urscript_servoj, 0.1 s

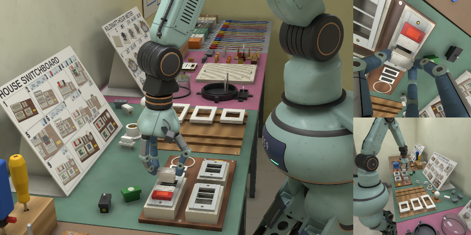R joints -19 26 118 -7 26 50, 406 144 89, 7 1 -100, 90 -43 6, 31, tips 0 -49 147, 8 6 148, -9 6 147. Torso joints 285. Base. Camera 548 1079 611, -18 -90 -39, -98 21 -3
servoj([-0.3327, 0.4496, 2.0608, -0.1205, 0.4461, 0.8783])
rq_move(199)
set_thumb([0.000, -0.049, 0.147])
set_index([0.008, 0.006, 0.148])
set_middle([-0.009, 0.006, 0.147])
set_torso([0.285])
set_base([0.000, 0.000, 0.0000])

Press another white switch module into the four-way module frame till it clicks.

servoj([-0.3335, 0.4533, 2.0619, -0.1124, 0.4407, 0.8734])
rq_move(226)
set_thumb([0.000, -0.038, 0.145])
set_index([0.007, 0.000, 0.146])
set_middle([-0.007, -0.001, 0.144])
